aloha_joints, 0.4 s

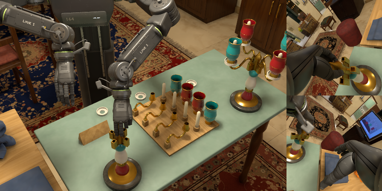R joints 109 22 -109 97 68 -68 82, 575 -25 368, 0 0 -100, 100 0 0, 81, tips 13 -10 103, 18 89 104, 3 90 105, -11 90 102, -24 88 86. L joints 98 26 -118 75 70 -46 61, 671 130 272, -1 0 -100, -100 5 1, 22, tips 18 -22 105, 20 -58 106, 4 -55 105, -9 -36 47, -18 -35 43. Torso joints 820. Base. Camera 1412 151 1090, -74 6 -67, 9 100 -1
[1.715, 0.446, -2.052, 1.307, 1.220, -0.797, 1.071, 0.27, 0.018, -0.022, 0.105, 0.020, -0.058, 0.106, 0.004, -0.055, 0.105, -0.009, -0.036, 0.047, -0.018, -0.035, 0.043, 1.898, 0.380, -1.901, 1.694, 1.193, -1.183, 1.440, 1.00, 0.013, -0.010, 0.103, 0.018, 0.089, 0.104, 0.003, 0.090, 0.105, -0.011, 0.090, 0.102, -0.024, 0.088, 0.086, 0.820, 0.000, 0.000, 0.000]

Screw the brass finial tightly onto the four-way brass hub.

[1.628, 0.520, -1.912, 1.206, 1.636, -0.649, 0.150, 0.08, 0.020, -0.057, 0.089, 0.018, -0.041, 0.100, 0.004, -0.041, 0.099, -0.009, -0.035, 0.047, -0.018, -0.035, 0.043, 1.900, 0.382, -1.900, 1.697, 1.194, -1.184, 1.440, 1.00, 0.013, -0.010, 0.103, 0.018, 0.089, 0.104, 0.003, 0.090, 0.105, -0.011, 0.090, 0.102, -0.024, 0.088, 0.086, 0.819, 0.000, 0.000, 0.000]
